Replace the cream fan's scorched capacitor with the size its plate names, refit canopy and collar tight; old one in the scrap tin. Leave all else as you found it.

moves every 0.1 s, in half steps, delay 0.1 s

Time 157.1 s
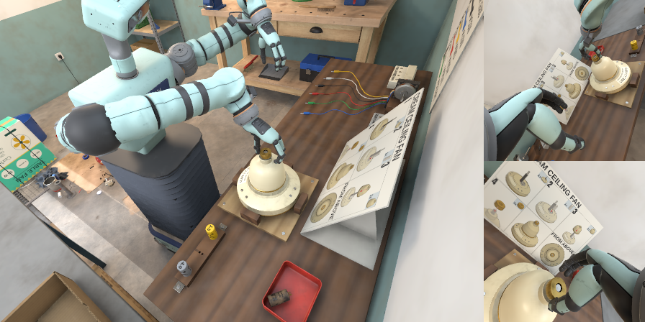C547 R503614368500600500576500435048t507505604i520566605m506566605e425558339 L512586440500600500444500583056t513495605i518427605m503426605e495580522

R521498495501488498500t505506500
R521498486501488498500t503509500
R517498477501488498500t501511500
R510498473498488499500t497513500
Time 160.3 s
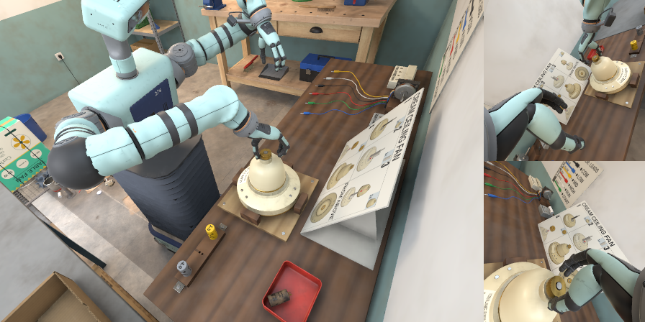C547 R503614369500600500600500502046t509507604i520566605m506566605e417566327 L512586440500600500444500583056t513495605i518427605m503426605e495580522

R486498497t501506500
Rt500507500
hold
R497496501
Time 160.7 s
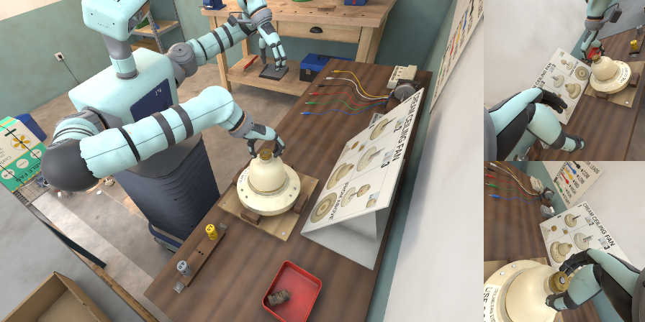C547 R500614369500600500600500502043t513511605i520566605m506566605e415565326 L512586440500600500444500583056t513495605i518427605m503426605e495580522

hold
R500496500
R506496501
R514494503
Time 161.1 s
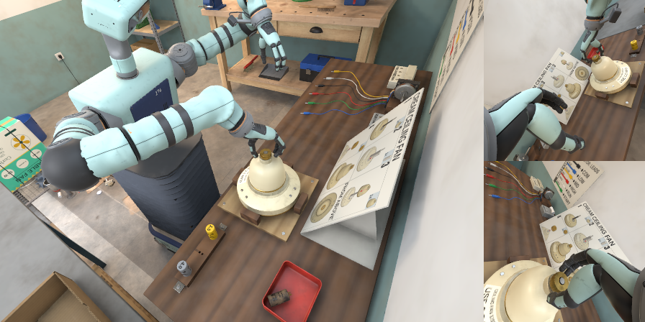C547 R501614369500600500600500502040t513513605i520566605m506566605e416565326 L512586440500600500444500583056t513495605i518427605m503426605e495580522

R518494509
R517496516
R518498517
R523496512t502508500
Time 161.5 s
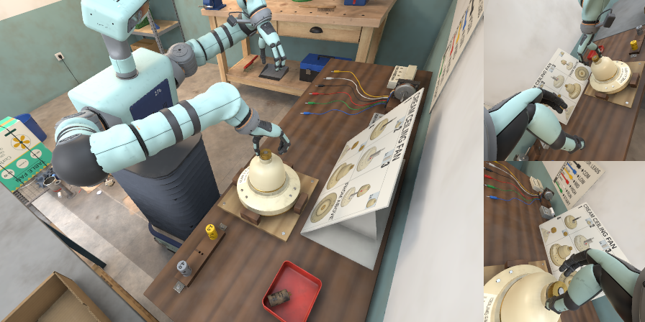C547 R504614372500600500600500502048t511505605i520566605m506566605e419565328 L511586439500600500444500583056t513495605i518427605m503426605e495580522

R528496503t501512500
R529498493t499515499
R523498483t495517499
R516500475t492513498
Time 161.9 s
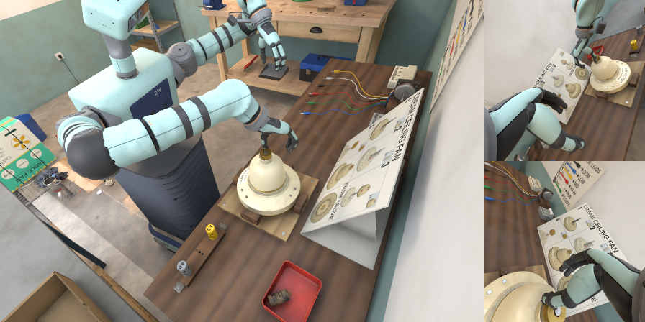C547 R510614373500600500600500502043t520511605i520566605m506566605e423566332 L512586440500600500444500583056t513495605i518427605m503426605e495580522

R514500469t491508499
R507498470t494503499
R475496471t499496501
R443494474t501493501
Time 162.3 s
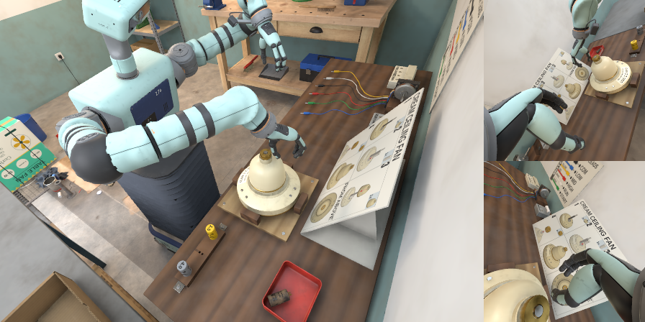C547 R512614366500600501600500502032t510521603i520566605m506566605e424568331 L512586439500600500444500583056t513495605i518427605m503426605e495580522

R434494505t502493501
R442496537
R469498533
R491498516t501499500
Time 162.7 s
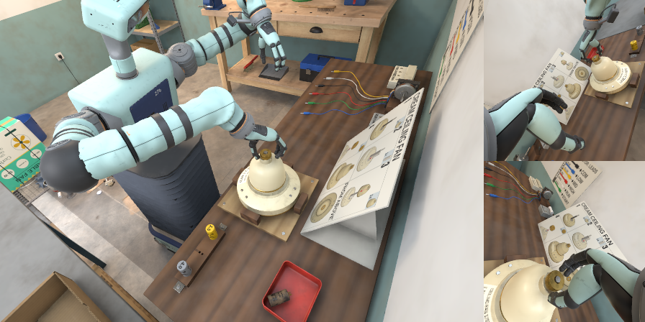C547 R500614368501600500600499502039t512514604i520566605m506566605e415566326 L511586440500600500444500583056t513495605i518427605m503426605e495580523

hold
R498498499
hold
hold
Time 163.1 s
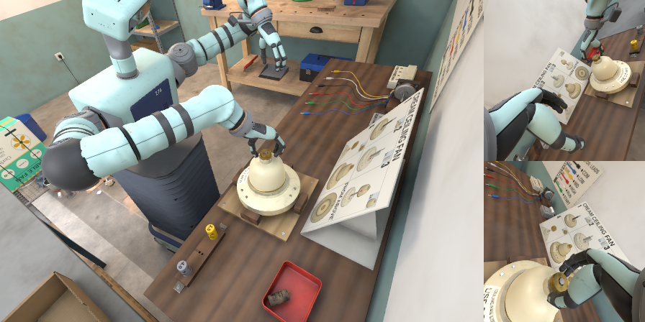C547 R500614369500600500600500502040t513513604i520566605m506566605e416565326 L512586440500600500444500583056t513495605i518427605m503426605e495580522

R496498500t500503500i500497500m500498500
R496502498t500505500i500495500m500495500
Ri500495500
Rt500504500i500495500m500496500
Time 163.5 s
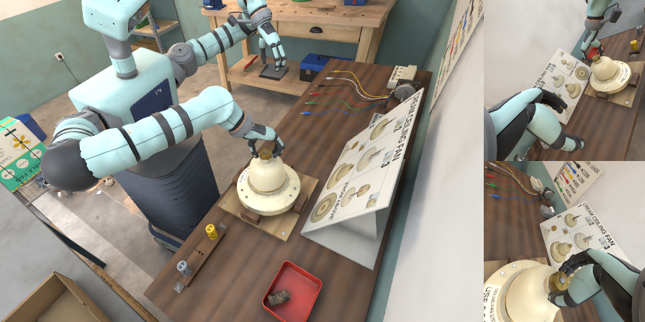C547 R500615369500600500600500502033t513516604i520562605m506563605e415565326 L512586440500600500444500583056t513495605i518427605m503426605e495580522

Rt500504500i500495500m500496500
Ri500494500m500496500
Rt500499500i500499500m500496500
Rt500507499i500495499m500498499
Rt502521494i499489497m499492497
Rt504534487i498482494m499486494
Rt504535484i497481493m499484493
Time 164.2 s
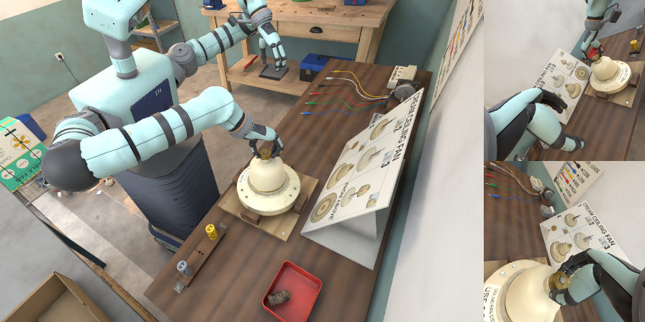C547 R500615369500600500600500502026t513520604i520558606m505558605e415565326 L512586440500600500444500583056t513495605i518427605m503426605e495580522

Rt504533486m500484494
R497496501500504500500t504525491i498484495m500488496
R497496501500518500500
R497496501500532500500
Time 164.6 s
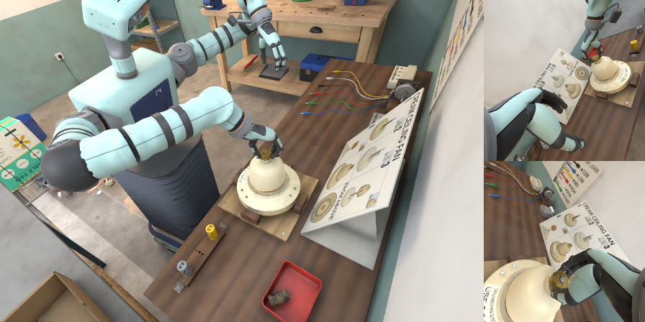C547 R500615369500600500600500501024t512521604i520558606m505557605e415565326 L512586440500600500444500583056t513495605i518427605m503426605e495580522

R497496501500538500500
R497496501500536500500t505529488i496483494m500487494
R499496502500534500500t506532486i496481493m500485493
R499496502500532500500t506529488i497482494m500487494
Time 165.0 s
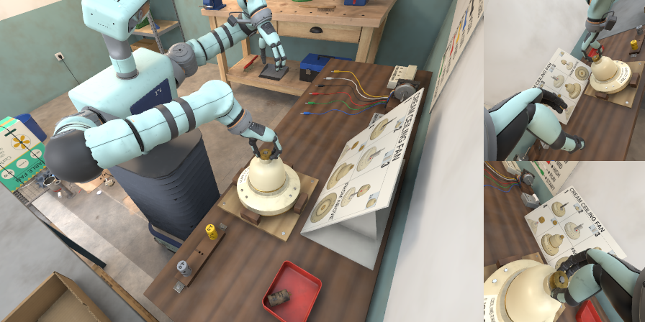C547 R500615369500600500597500476023t511521604i521558606m505557605e418562329 L512586440500600500444500583056t513495605i518427605m503426605e495580522

R497496501500530500500t506532486i497481494m500486494
R497496501500530500500t507536484i497480493m499484493
R499496502500530500500
R499496502499528502500i497479492
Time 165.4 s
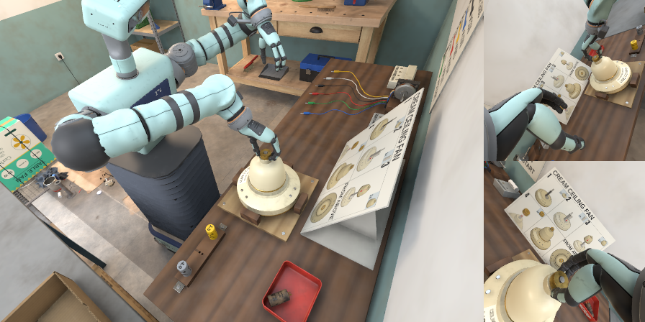C547 R500615369500600501588500453023t511521604i520557606m505557605e421560333 L512586440500600500444500583056t513495605i518427605m503426605e495580522

R498496499499526502500
R498496499498526499500
R498496499498526499500t508533485i496481493m501486494
R498496499500524500500t508534484
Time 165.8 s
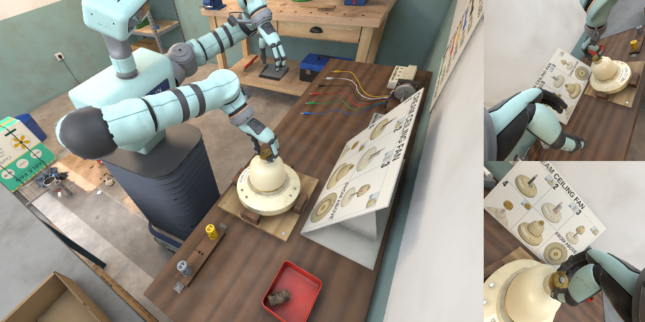C547 R500615369500600500577500436023t511521604i521557605m504556605e424557337 L512586440500600500444500583056t513495605i518427605m503426605e495580522

R500496500500522500500t508536483i496480492m500485493
R500496500500522500500m500485493
R498496499500522500500
R498496499500520500500
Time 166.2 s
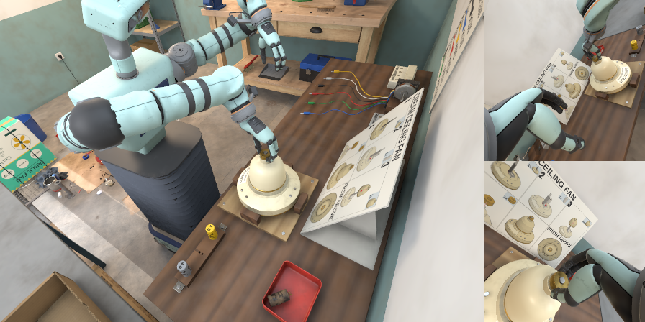C547 R500615369500600500565500424023t511521604i519557605m504556605e427556341 L512586440500600500444500583056t513495605i518427605m503426605e495580522

R498496499500518500500
R498496499500518500500
R498496499501518498500
R498496499500516500500
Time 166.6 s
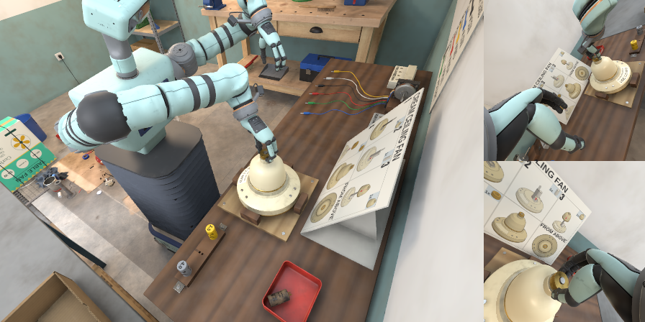C547 R500615369500600500553500415023t509521604i519557605m505557605e429555345 L512586440500600500444500583056t513495605i518427605m503426605e495580522

R496496498500516500500t512536483i498480493m499484493
R496496498500514500500
R496496498500508500500
hold
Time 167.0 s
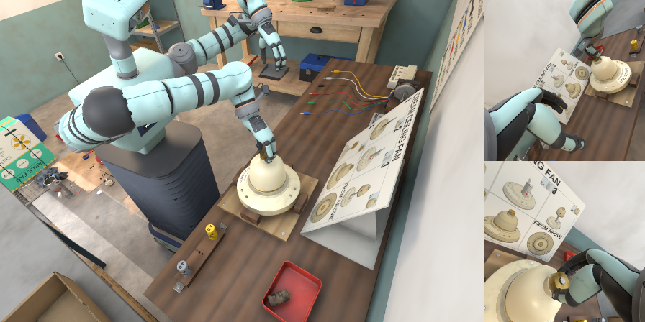C547 R500615369500600500543500410024t509521604i520557605m505557605e430555347 L512586440500600500444500583056t513495605i518427605m503426605e495580522

hold
R496496498t506520494i499490497m500491497
Rt499500500i499500500m500499500
R496494498t500499500i500501500m500501500
Rt500499500i499502500m500502500
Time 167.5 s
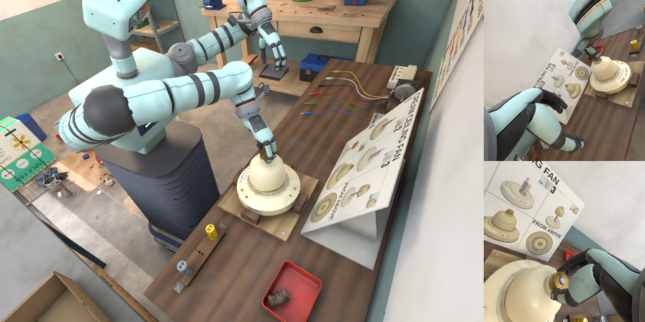C547 R500615369500600500542500409026t510519605i520558606m505557605e430555347 L512586440500600500444500583056t513495605i518427605m503426605e495580522

R498490499t501499500i500502500m500503500
R497482501t501499500i500502500m500503500
R496470500t502493499i500508500m500508500
R492458498t502488500i500512500m500513500
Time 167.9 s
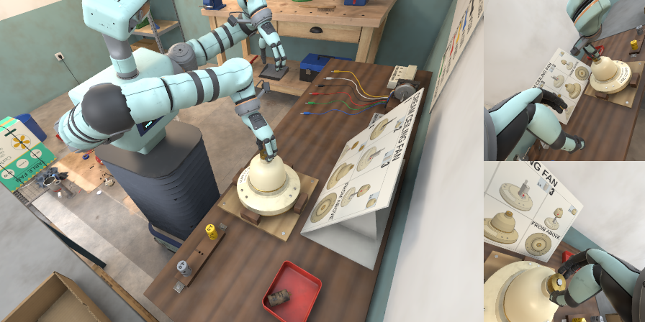C547 R500612369500600500542500409031t510517605i520560606m505561605e430554348 L512586440500600500444500583056t513495605i518427605m503426605e495580522

R479448493500498500500t502486500i500515500m500515500e480482491
R464444487500494500500t501491500i500509500m500509500
R446450482502482501500
R428458477502472501500
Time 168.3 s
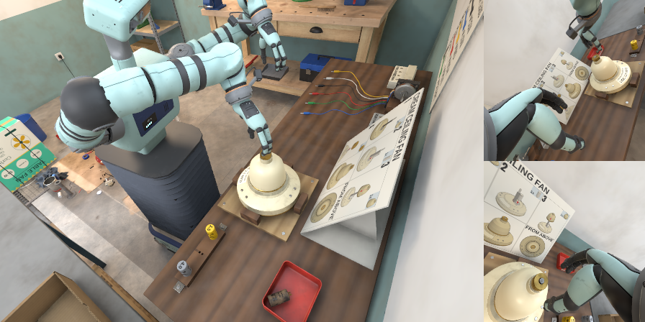C547 R495601368500600500546500411059t512503604i520575606m505575605e425549346 L512586440500600500444500583056t513495605i518427605m503426605e495581522

R414460474500468500500
R410458472500466500500
R417460473499470502500
R425466478501474503500
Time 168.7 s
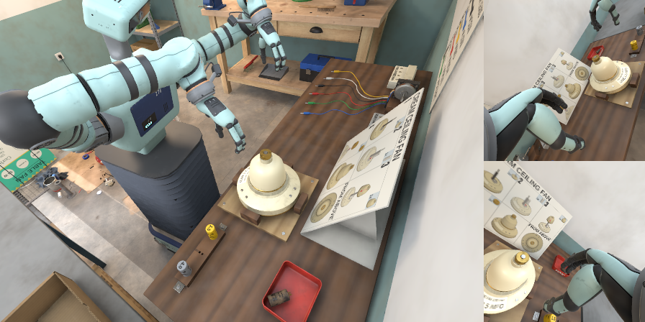C547 R477593362501600500566499425060t512503604i520575606m505575605e406545333 L512586440500600500444500583056t513495605i518427605m503426605e495581522

R441472484501480503500
R453478486501484503500
R467482489501488503500
R476488494499492502500
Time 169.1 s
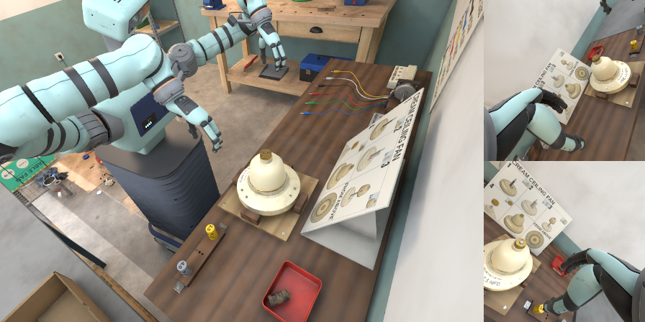C547 R465587358500600500576500436060t512503604i520575606m505575605e390546326 L512586440500600500444500583056t513495605i518427605m503426605e495581522

R488492498
hold
hold
hold
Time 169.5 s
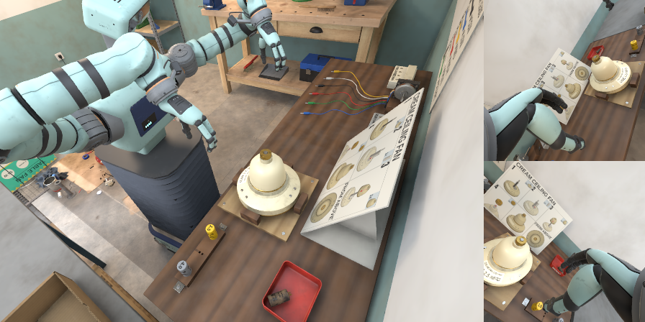C547 R463586357500600500578500437060t512503604i520575606m505575605e387546325 L512586440500600500444500583056t513495605i518427605m503426605e495581522

hold
hold
hold
hold
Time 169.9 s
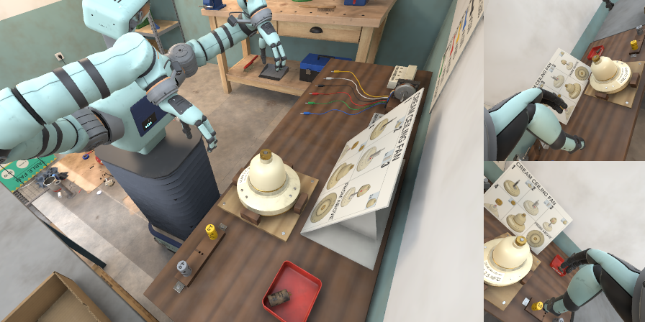C547 R463586357500600500578500437060t512503604i520575606m505575605e387546325 L512586440500600500444500583056t513495605i518427605m503426605e495581522

hold
hold
hold
hold
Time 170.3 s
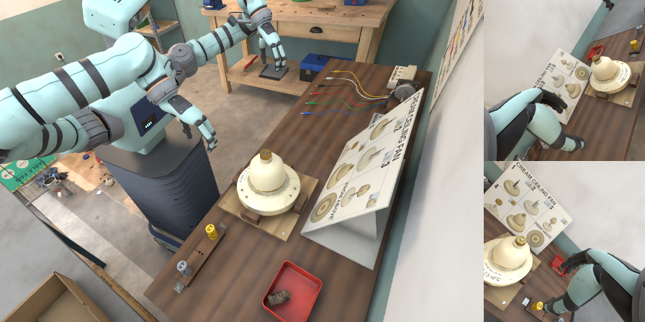C547 R463586357500600500578500437060t512503604i520575606m505575605e387546325 L512586440500600500444500583056t513495605i518427605m503426605e495581522

done
